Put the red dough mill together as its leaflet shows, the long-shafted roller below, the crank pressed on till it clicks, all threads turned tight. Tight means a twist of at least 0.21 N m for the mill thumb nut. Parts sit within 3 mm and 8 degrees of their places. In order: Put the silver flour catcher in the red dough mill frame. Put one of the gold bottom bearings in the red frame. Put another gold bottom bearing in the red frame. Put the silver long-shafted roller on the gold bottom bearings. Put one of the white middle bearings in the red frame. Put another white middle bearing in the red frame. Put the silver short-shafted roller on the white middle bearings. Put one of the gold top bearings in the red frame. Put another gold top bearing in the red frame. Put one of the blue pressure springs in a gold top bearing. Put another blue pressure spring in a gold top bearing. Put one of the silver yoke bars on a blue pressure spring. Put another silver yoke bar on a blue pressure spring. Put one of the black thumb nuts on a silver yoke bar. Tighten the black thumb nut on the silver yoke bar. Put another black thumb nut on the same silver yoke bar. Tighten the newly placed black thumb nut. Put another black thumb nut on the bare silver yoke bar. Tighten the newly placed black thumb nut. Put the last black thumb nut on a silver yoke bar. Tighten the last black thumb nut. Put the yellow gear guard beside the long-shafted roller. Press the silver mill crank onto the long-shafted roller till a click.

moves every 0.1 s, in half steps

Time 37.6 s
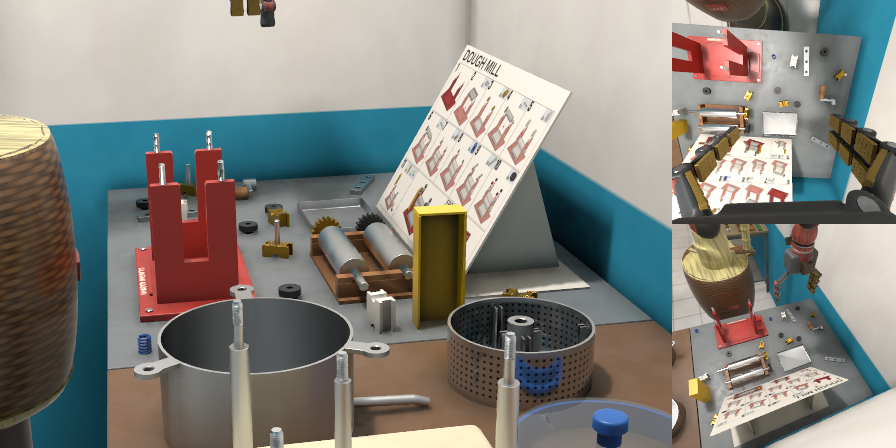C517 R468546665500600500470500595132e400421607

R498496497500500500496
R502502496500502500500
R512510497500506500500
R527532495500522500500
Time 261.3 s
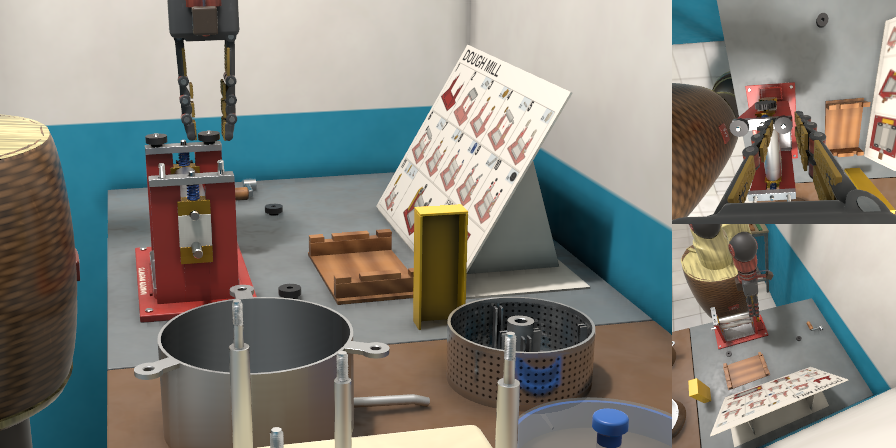C517 R454575623501600500596499528035e395424594

R499496498500388500500
R499496498500388500500
R498496497500388500500
R498498497500388500500
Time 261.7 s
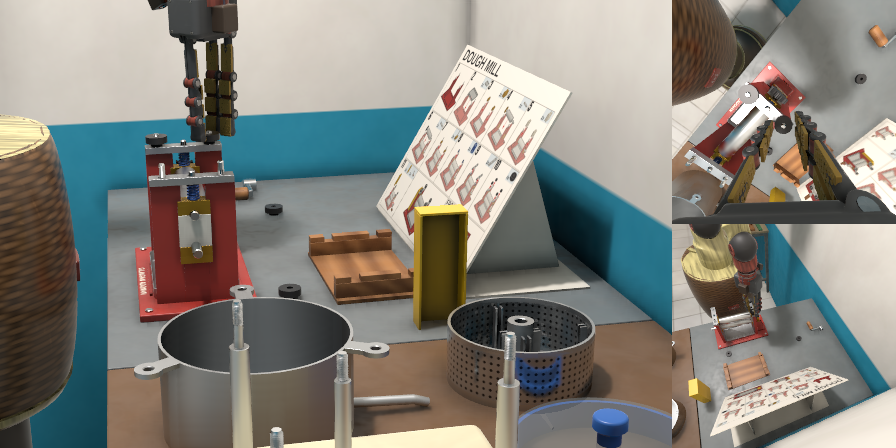C517 R454575623501600500544499590035e395424594

R499498498502388499500
R499498498500388500500
R498496497499388498485
R499496498500388500500
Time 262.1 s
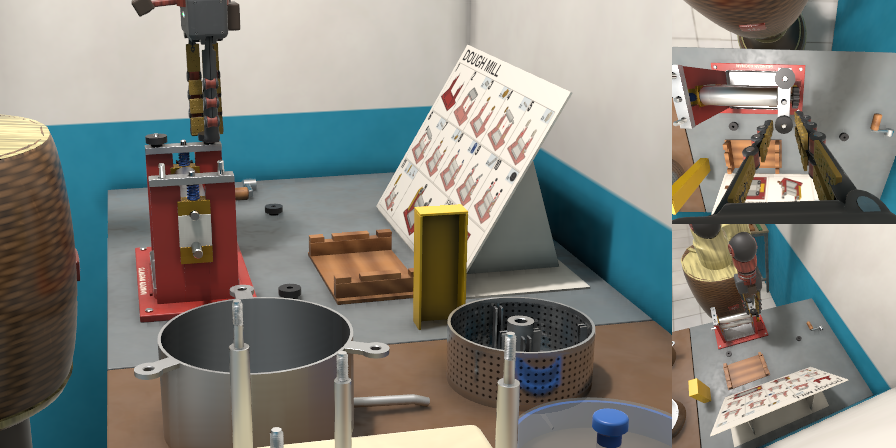C517 R454575623501600501464500593035e395424594

R499498498500396500500
R501498497500434500500
R498498497500484500500
R498496497502542499500
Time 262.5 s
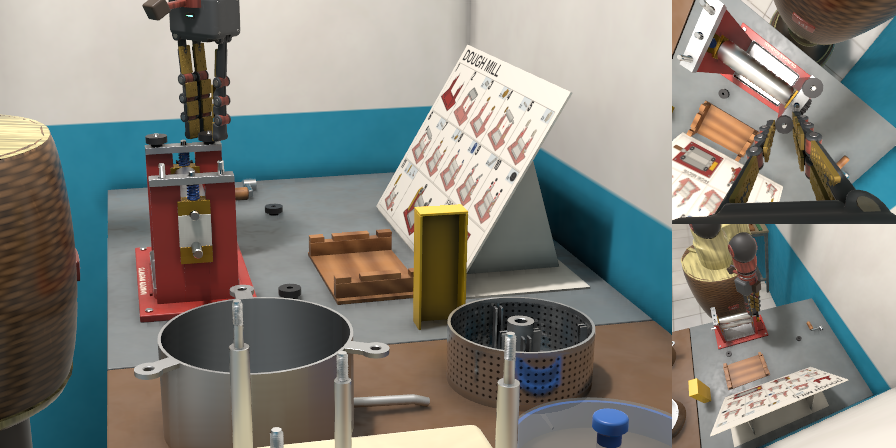C517 R454575623500600501425500566028e395424594

R498496497502588499500
R499496498500610500500
R500496500500614500500
R503496501500614500500
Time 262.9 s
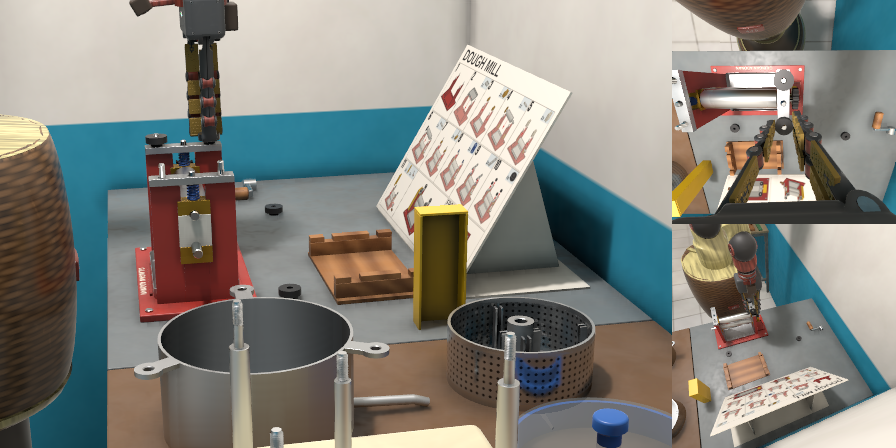C517 R453575623501600500486500599028e395424594

R501496497503614501500
R500496500503614501500
R502496499502606499500
R503496498499568498500
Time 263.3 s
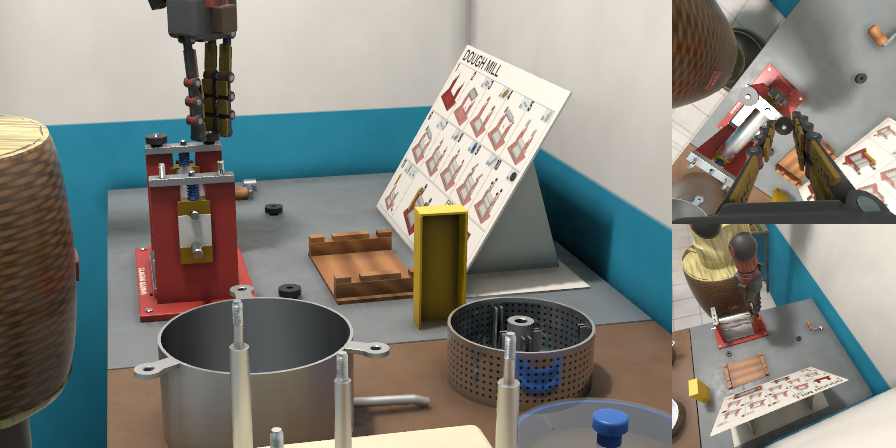C517 R453575623501600500562499579028e395424594

R501496497502528499500
R500496500502506499500
hold
hold
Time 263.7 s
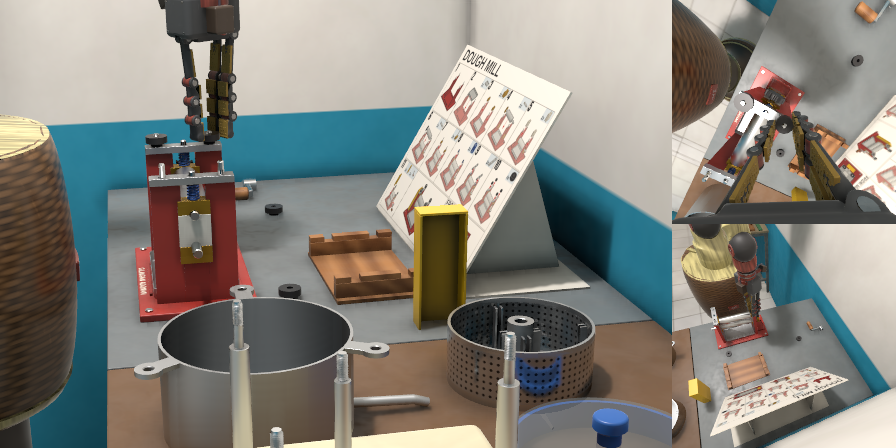C517 R453575623501600500571499571027e395424594

R500496500502546499500
R500496500502586499500
R502496499502566499500
R502496496500526500500
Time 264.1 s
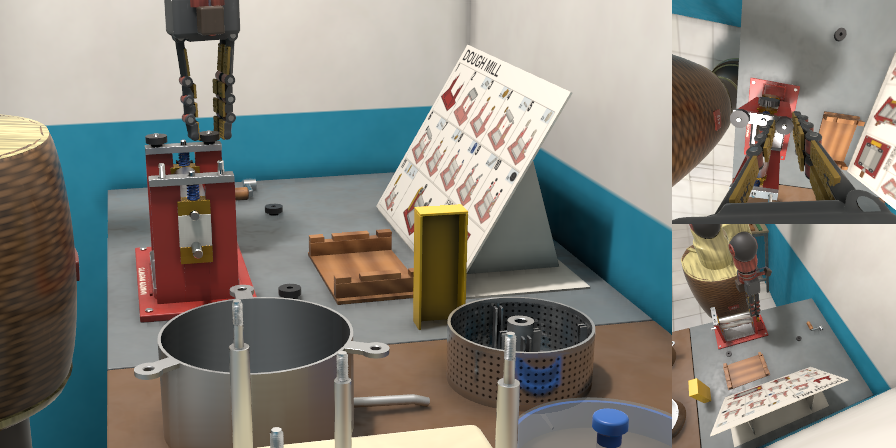C517 R453575623501600500592499538027e395424594

R502496496
hold
R502496496501500497513
Re497508499
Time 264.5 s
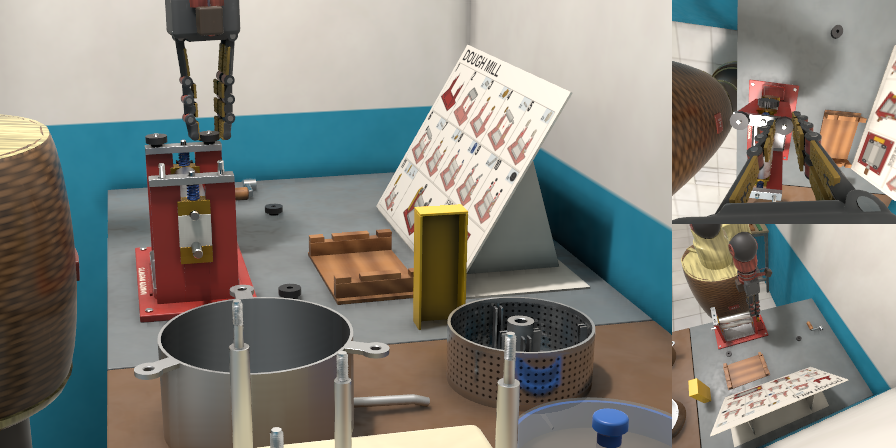C517 R453575623501600500593499536027e395424594

hold
hold
hold
R499498498500500500500
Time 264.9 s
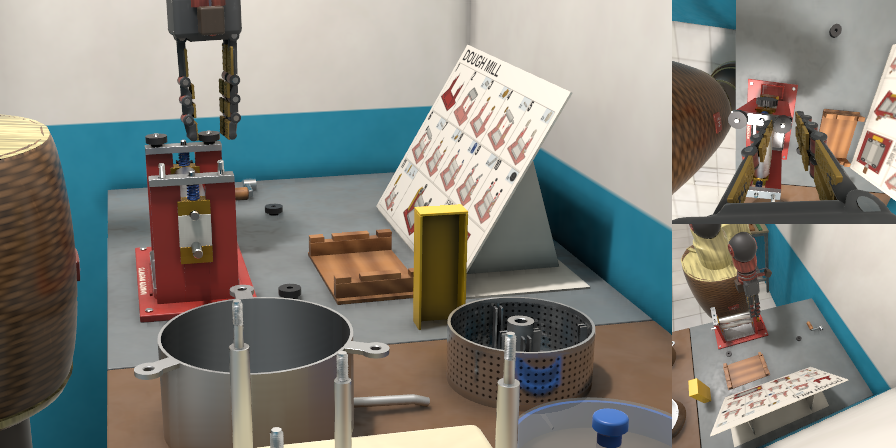C517 R454575623501600501593499536040e395424594

R496498498
hold
hold
R499496498
hold
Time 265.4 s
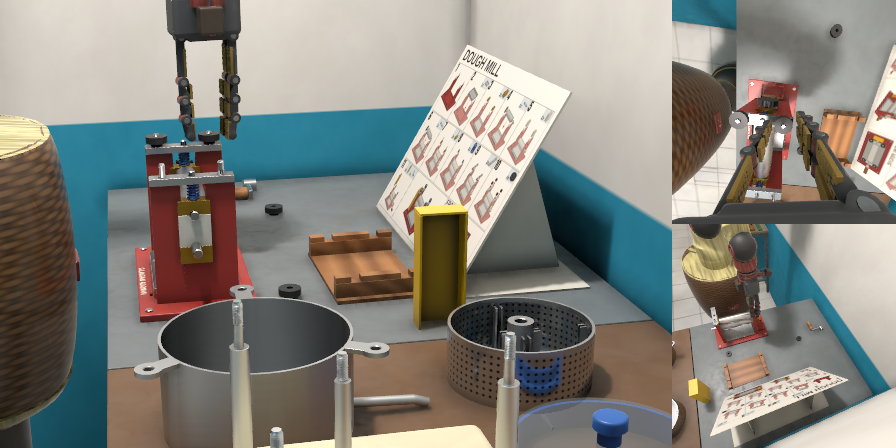C517 R454575623501600500593499536040e395424594

hold
hold
R498498497500500500477
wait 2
R499496498
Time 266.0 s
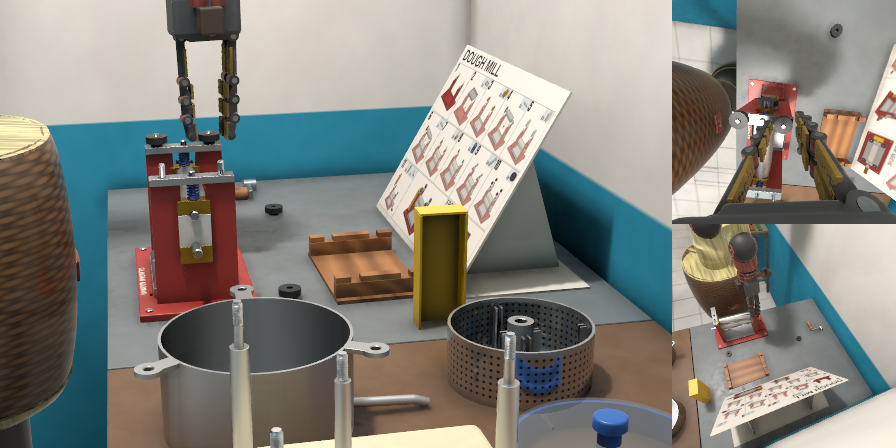C517 R454575623501600500593499536034e395424594

hold
hold
hold
hold
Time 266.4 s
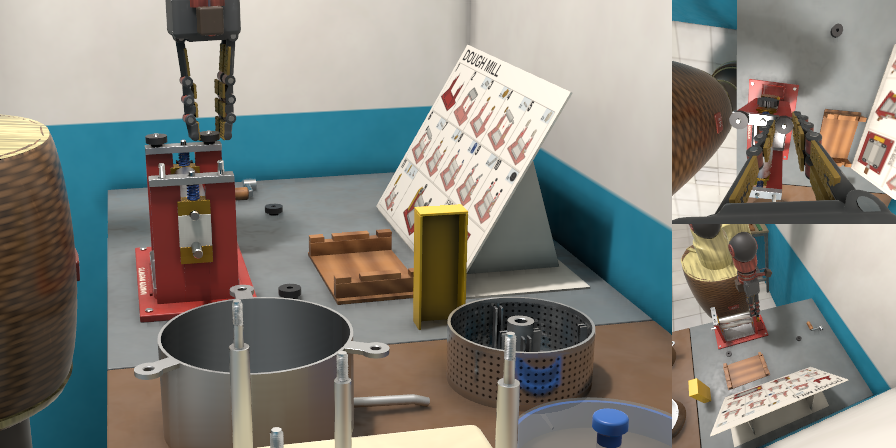C517 R453575623501600500593499536028e395424594

hold
hold
R499496498502518499500
R499496498502552499500
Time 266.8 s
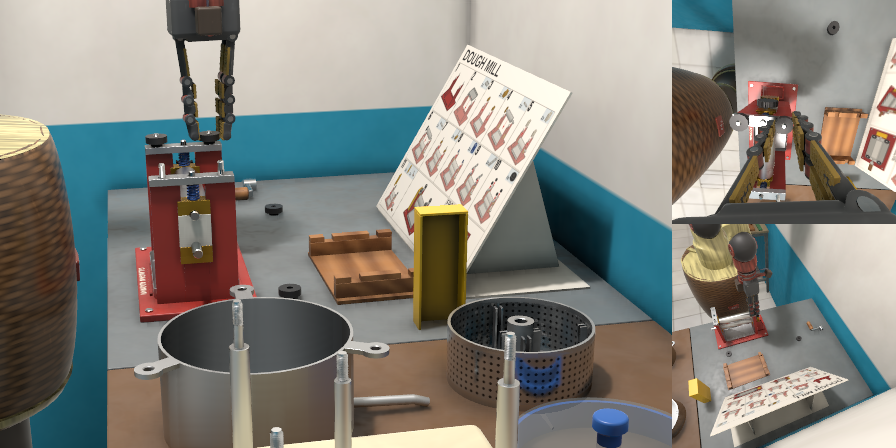C517 R453575623501600501597499526027e395424594

R501496497500576500500
R501496497500586500500
R502496499500570500500
R502496499500536500500
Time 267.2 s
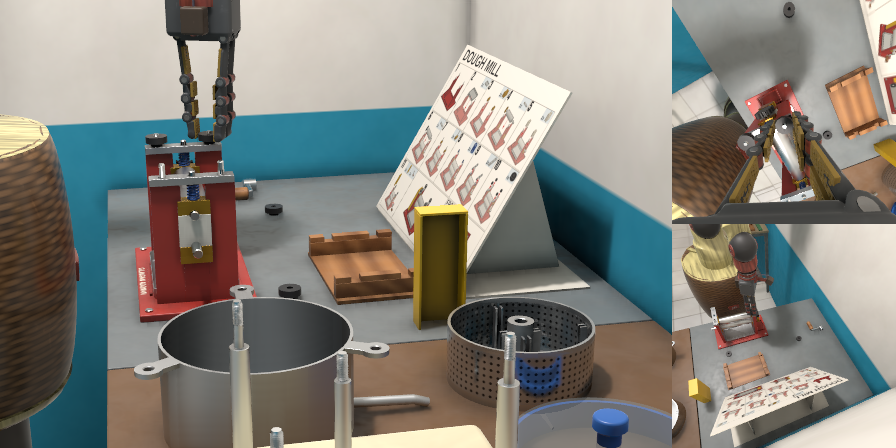C517 R453575623500600500597500476027e395424594

hold
hold
R501496497501502497515
hold
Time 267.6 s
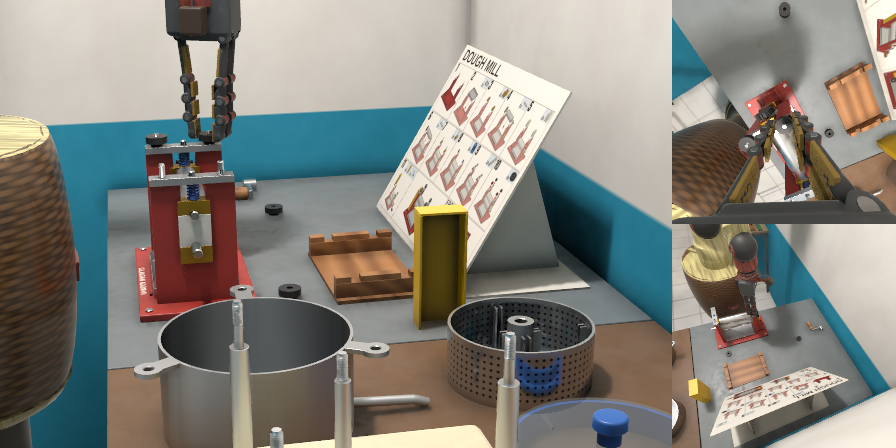C517 R453575623500600500597500474027e395424594

hold
hold
hold
hold
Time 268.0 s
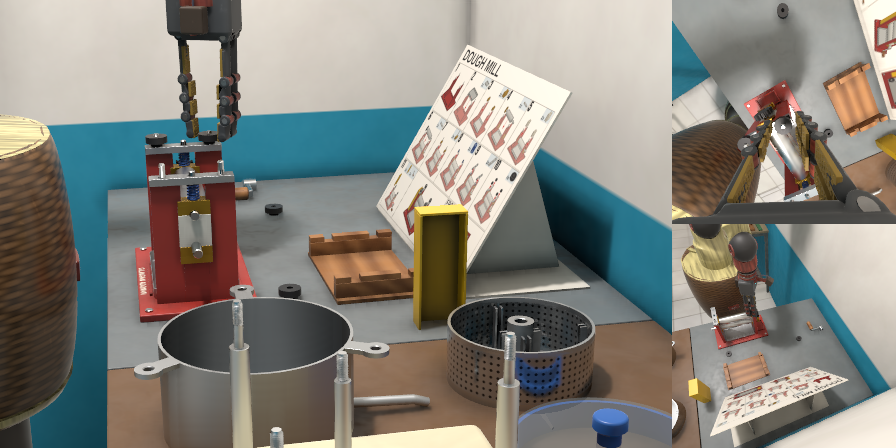C517 R454575623501600500596499474041e395424594

R498498497
hold
hold
hold
R491486496500488500500
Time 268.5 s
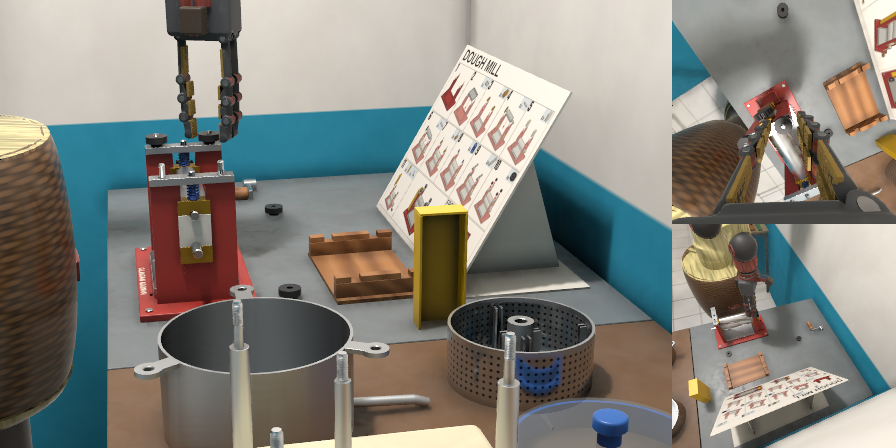C517 R454575623501600500597499475042e395424594

R480474493500472500500
R462470490500448500500
R448476487501428502500
R442482485501420502500
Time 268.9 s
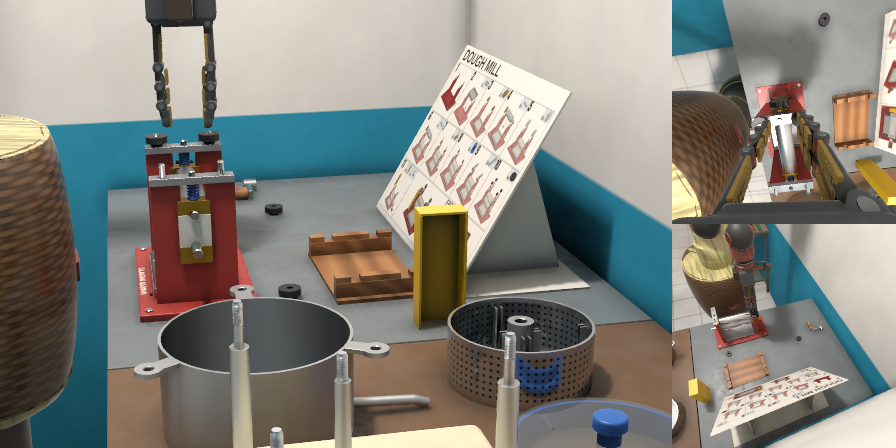C517 R445570621501600501599499517042e386421590

R443492487500424500500
R453510488500446500500
R466524490501470502500
R483526494501488502500
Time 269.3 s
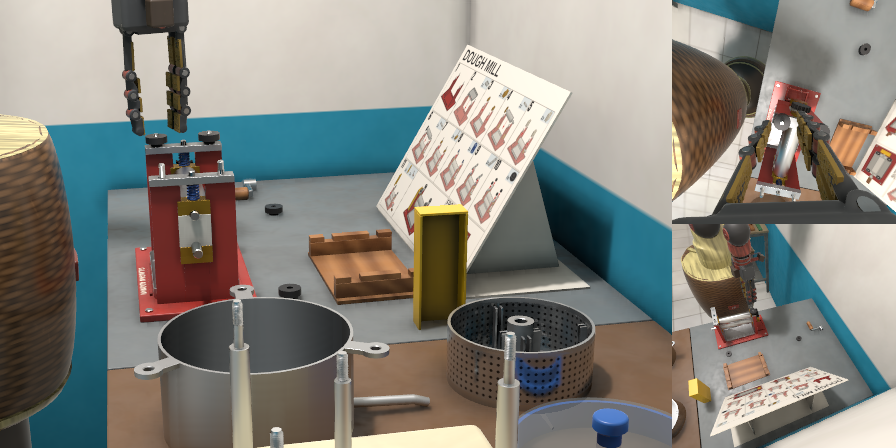C517 R436573619501600501587499550042e381421587

R493520497501496502475
R498508497
R498500497
hold
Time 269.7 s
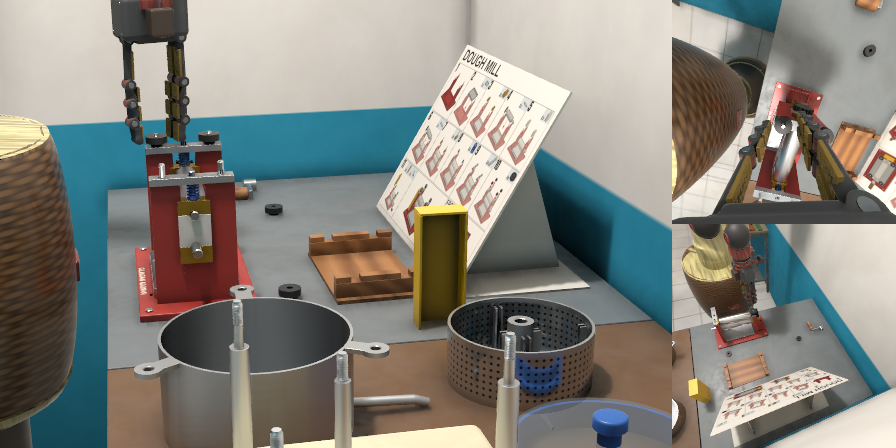C517 R436575619500600501587499550041e383422589

hold
hold
hold
hold
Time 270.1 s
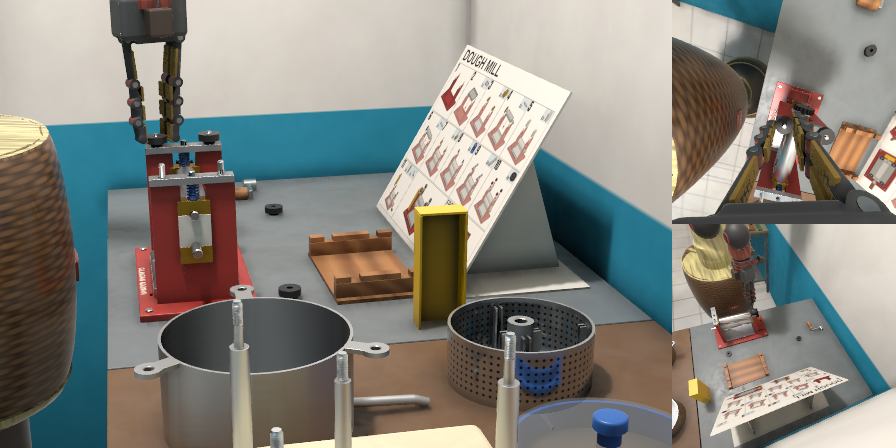C517 R436575619500600501587500550028e383422589

hold
hold
hold
hold
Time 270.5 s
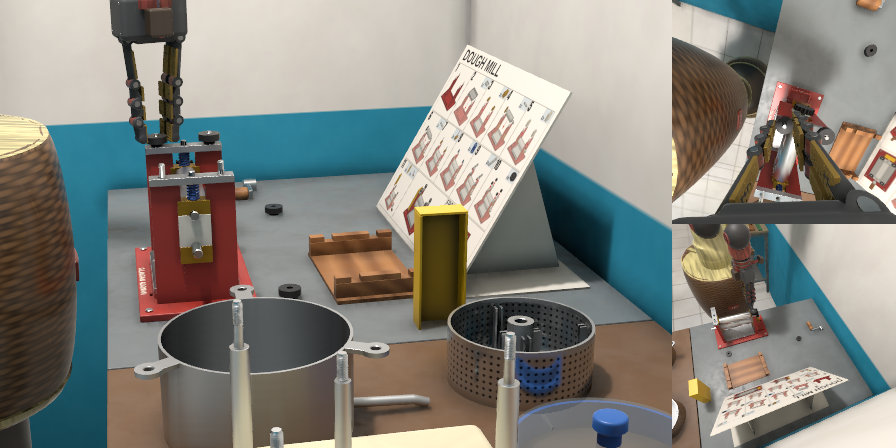C517 R436575619500600501587500550027e383422589

R502498499499546498500
R502498499500592500500
R501498497500612500500
R501498495500606500500
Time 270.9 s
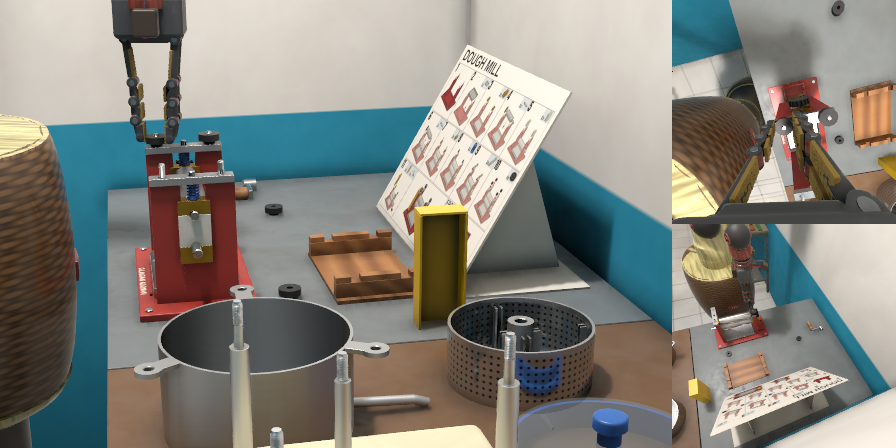C517 R436575620500600501600500492027e383422589

R499498494500570500500
R499498494
R500498496499510498500
hold
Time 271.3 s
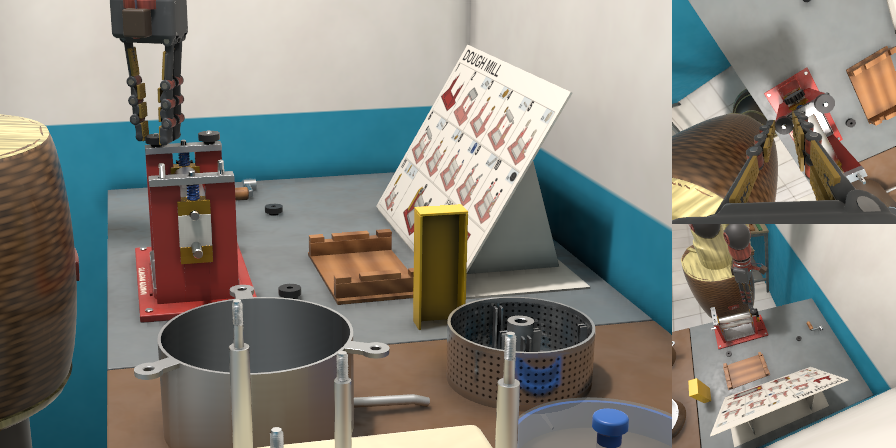C517 R436575619500600501596500471027e383421589

hold
R501498497500538500500
R501498497498570501500
R502496499500556500500
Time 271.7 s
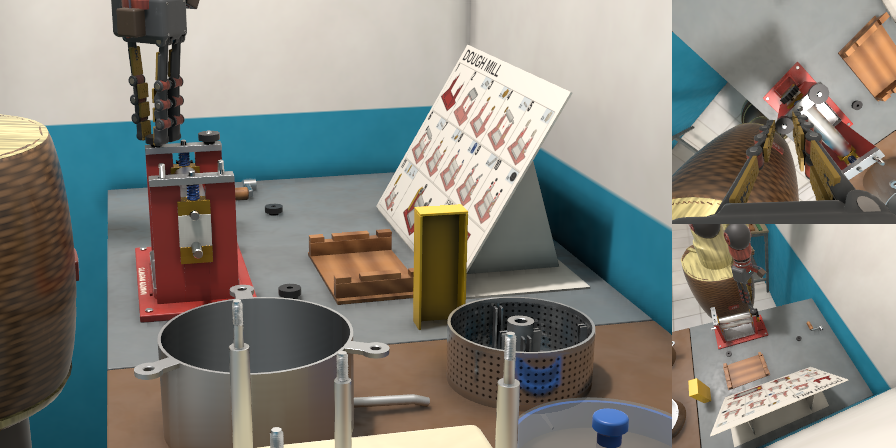C517 R436575620499600500583501444028e383421589

R501496497500524500500
hold
hold
R500496496499502498513
hold
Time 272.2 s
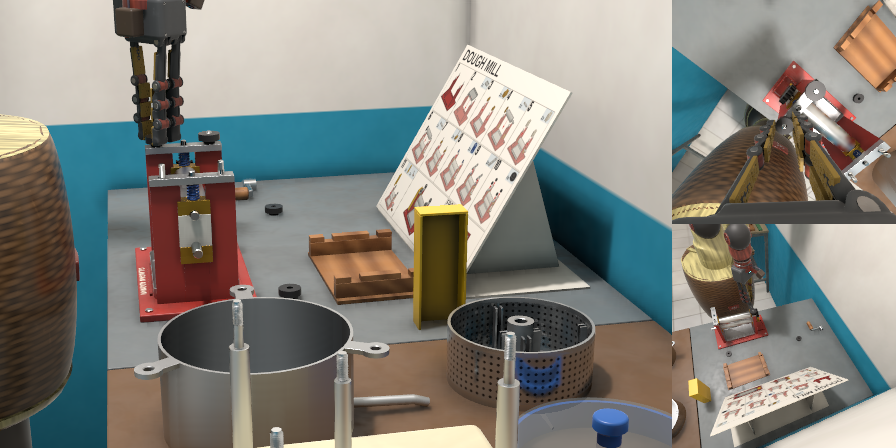C517 R436575620500600501580501440027e383421589

hold
hold
hold
hold
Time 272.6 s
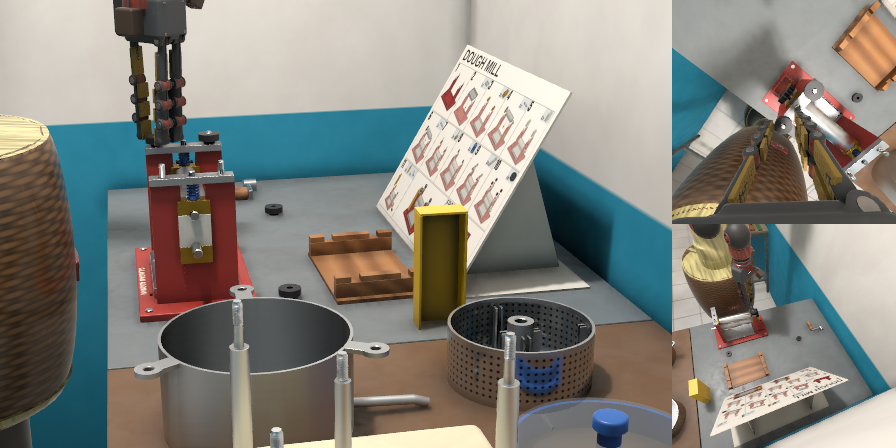C517 R436575619500600500580500440039e383421589

R499498498
hold
hold
hold
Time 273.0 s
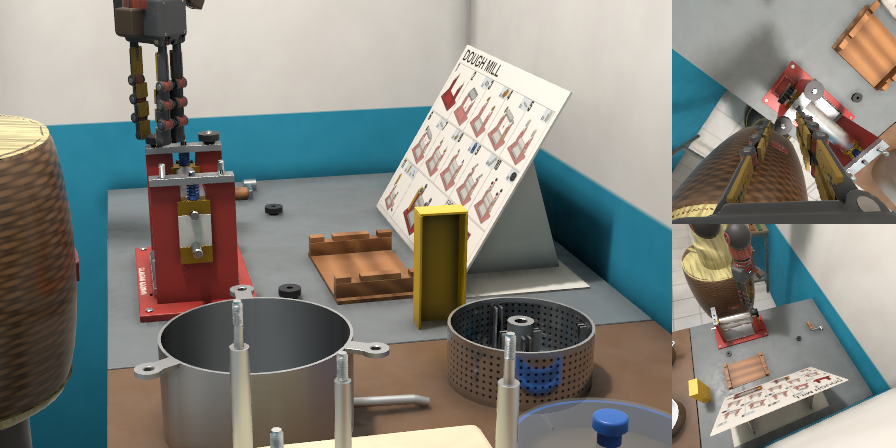C517 R436575619500600500580500440040e383421589

R500480500500496500500
R504464507500486500506
R518458534503462501500
R533464559501438502500
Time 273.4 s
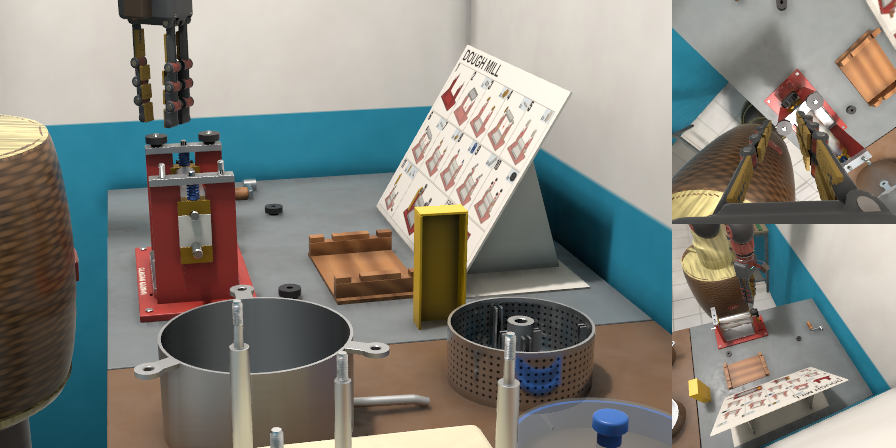C517 R439569624500600501590500456041e381420588

R545488576500422500500
R545516576500414500500
R541532569501412502500
R536534560503412501500
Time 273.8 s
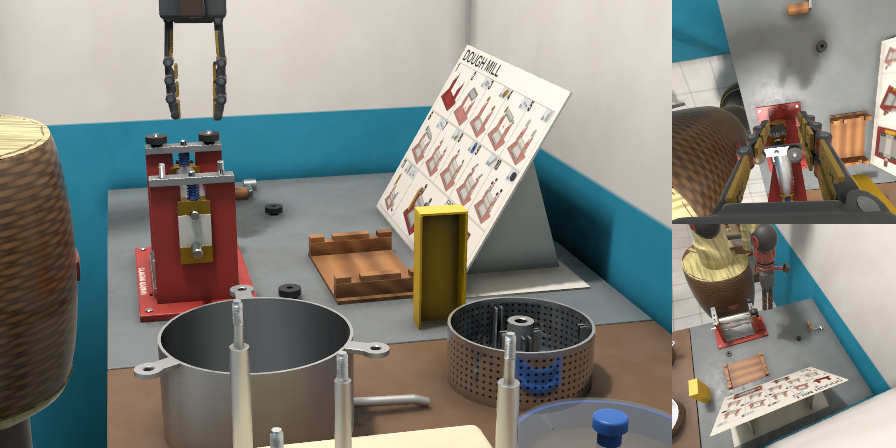C517 R449573641499600499598501518046e393423598

R530536554504412500500
R529538553504412500500
R532540553502412499500
R533544555502412499500
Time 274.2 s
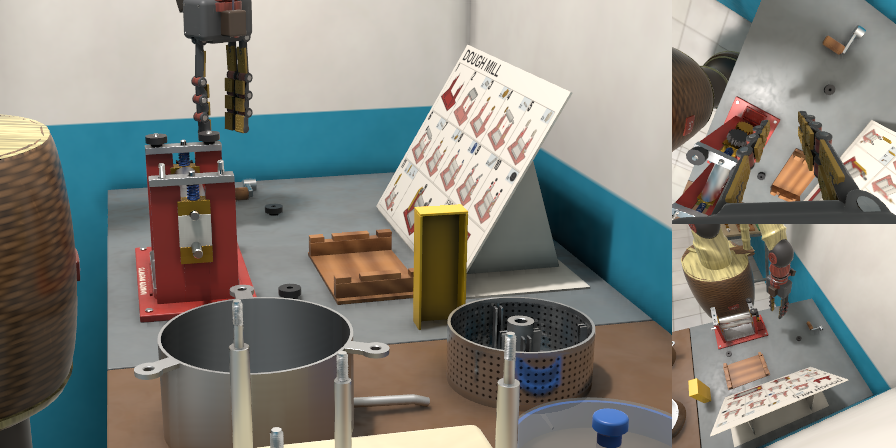C517 R456581653499600499567501574046e404430610

R532546553502414499500
R532548553503414501500
R534552557503412501500
R536560560503414498500
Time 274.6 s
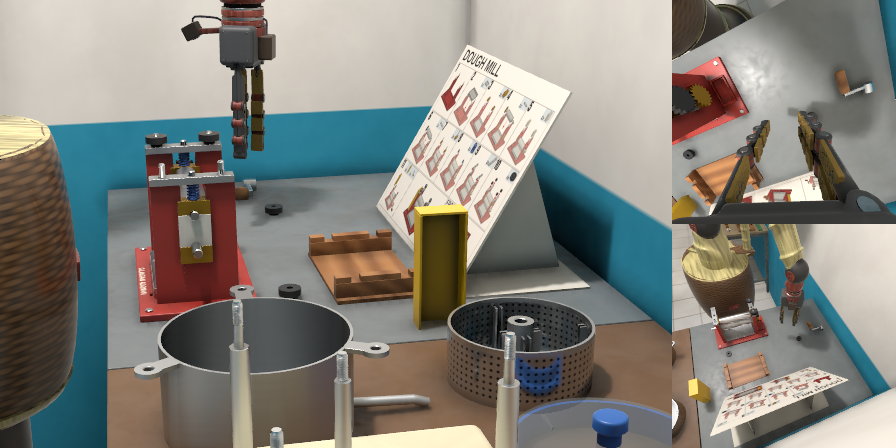C517 R463593666499600499508501600046e415439622

R538566564503422498500
R537570562502436499500
R531568552502462499500
R522560538
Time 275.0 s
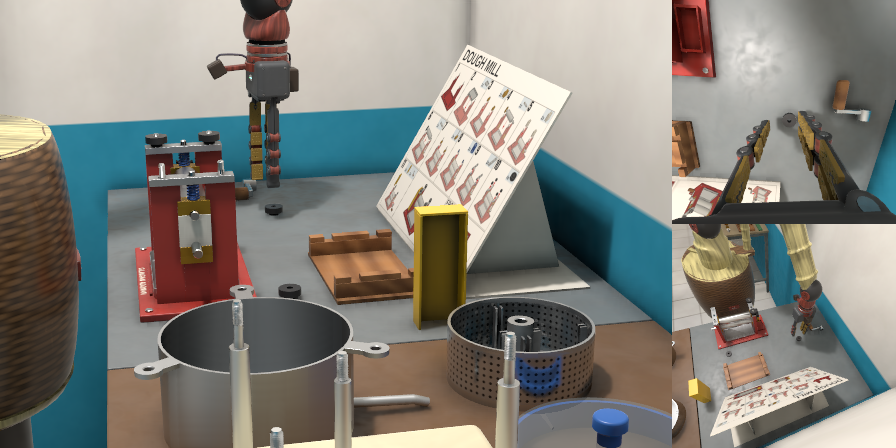C517 R471608678499600498470501595046e425453634

R511540519
R502524503
R498510497
R498502497502500499500
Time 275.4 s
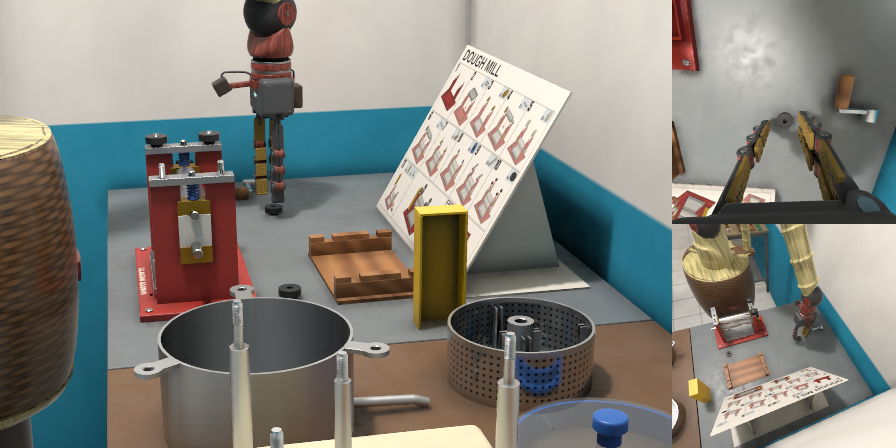C517 R471613680500600499470501595046e428459638

hold
hold
R499508498502500499500
R498520497
R498524497502500499500
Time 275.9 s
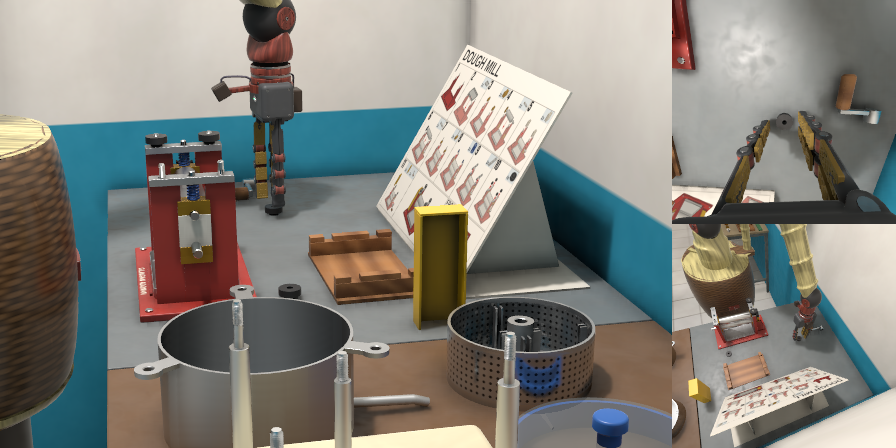C517 R472616680500600500470500595046e428460638

R499518498
R498508497
hold
R499496498
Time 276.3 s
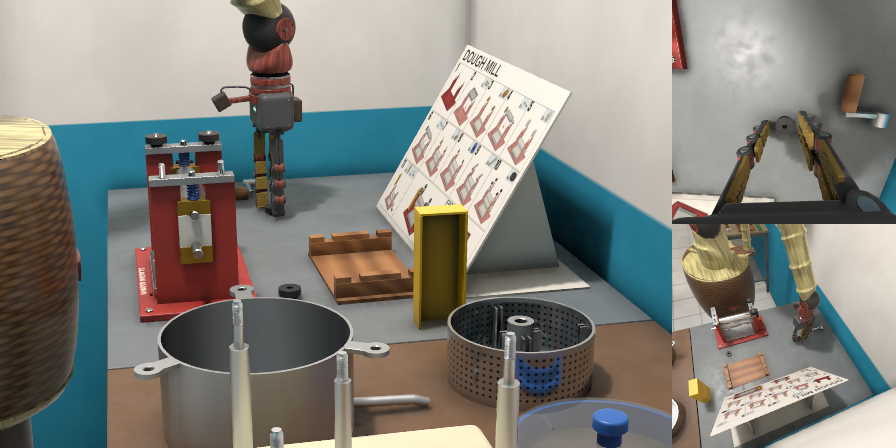C517 R472619680500600500470500595046e429462639

R499496498500500500472
hold
hold
hold
hold
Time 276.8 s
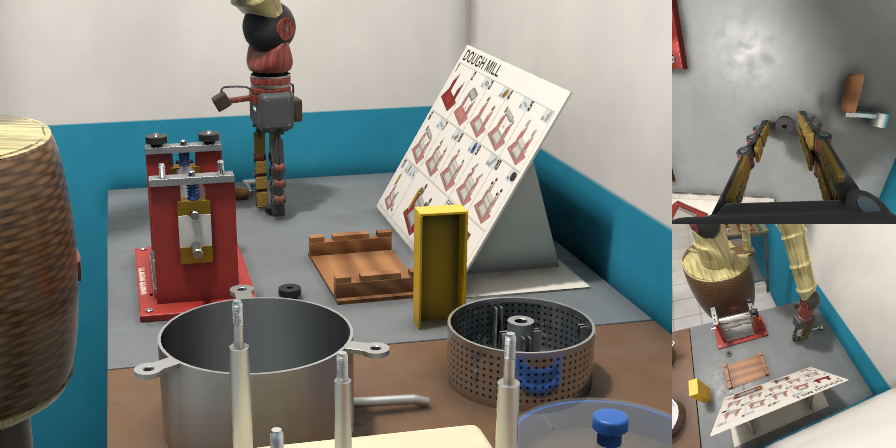C517 R472619680500600500470500595044e429462639

hold
hold
hold
hold
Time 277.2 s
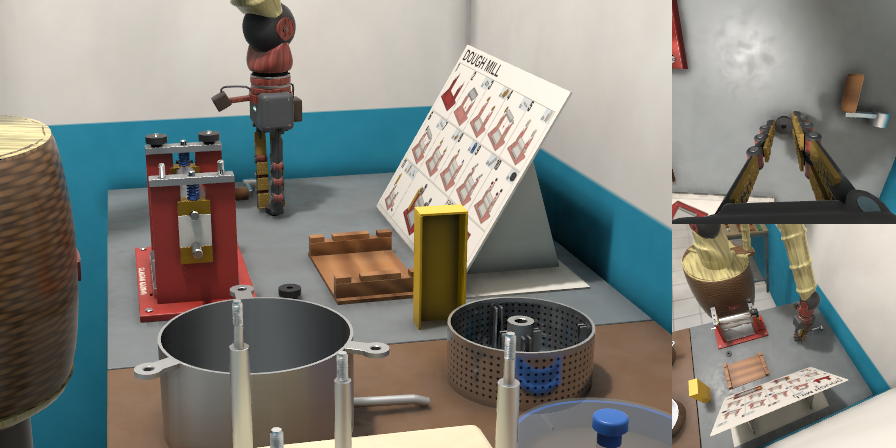C517 R472619680500600500470500595027e429462639

hold
hold
hold
R499480498
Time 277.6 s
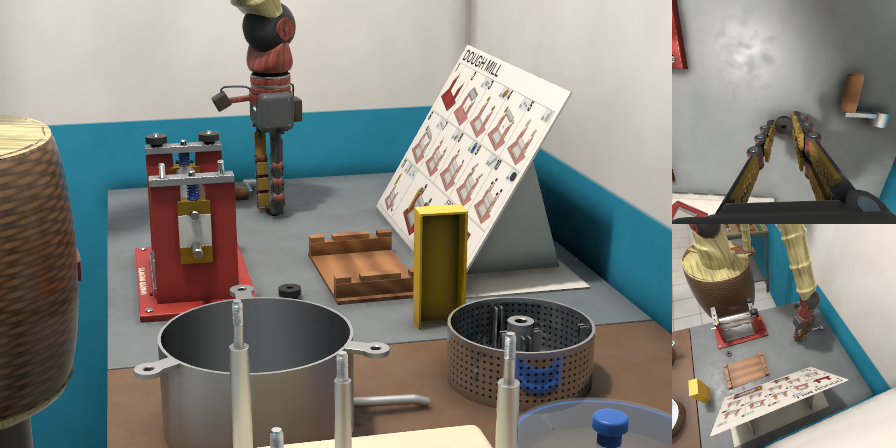C517 R472619680500600500470500595027e429462639

R498460497502498499500
R497428488502484499500
R495408475500468500500
R494398459498450501500
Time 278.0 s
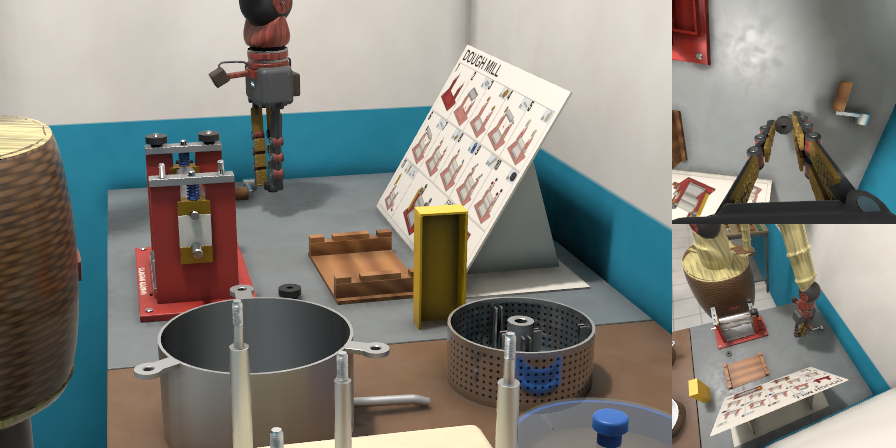C517 R471606678501600501459499591027e424452633

R494404443498438501500
R495412429499428503500
R493420418499422503500
R492430412498416501500
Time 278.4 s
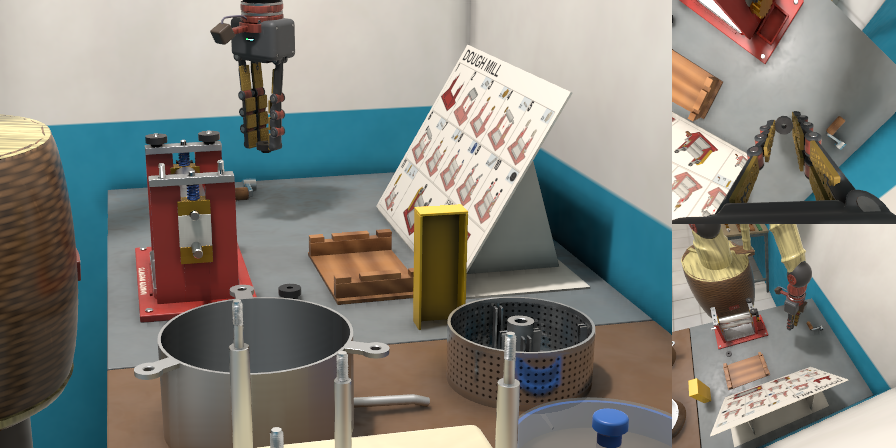C517 R470587664500600502419499559027e416439619

R490438408497414499500
R490446406498412501500
R490450406498412501500
R491456403498412501500
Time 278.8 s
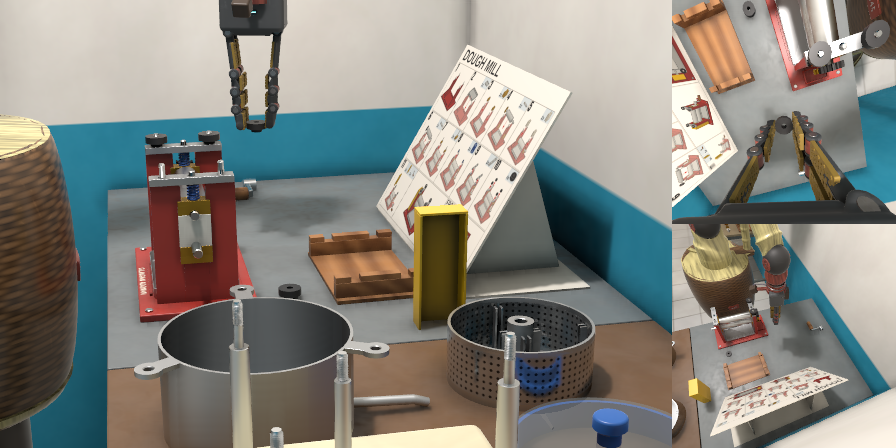C517 R468576645500600502400500499027e408430605

R490460401497412499500
R490462397498412501500
R489464392498414501500
R488468391498418501500
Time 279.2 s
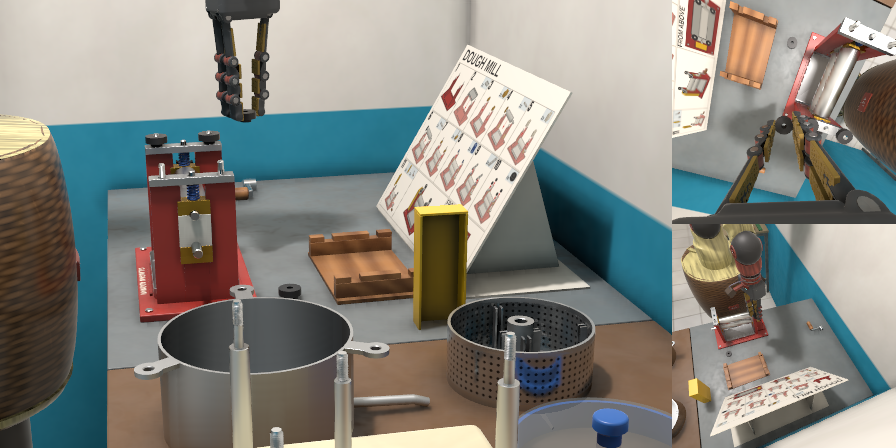C517 R466568624499600501420500440027e399424594

R488472391499422498500
R489476388497430499500
R488480386497440499500
R489486388498456501500
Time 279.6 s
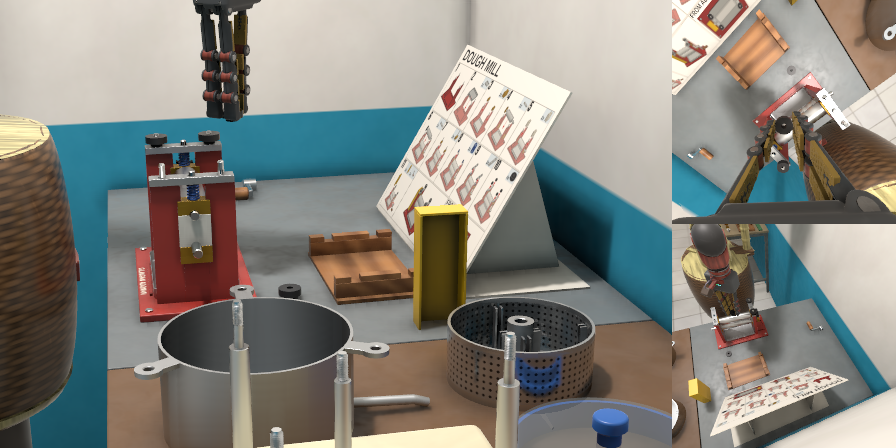C517 R463563600500600501460501408027e390421585

R491494391498474501500
R493512414496488500500
R493526441
R496530470
